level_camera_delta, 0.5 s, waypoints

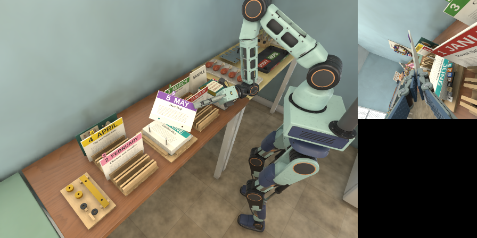R 98 601 717, -92 9 -39, -18 78 60, 3. Base. Camera 744, 2 69 72, 100 -2 0

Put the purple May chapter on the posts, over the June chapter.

R473527434445538499497 B500500500
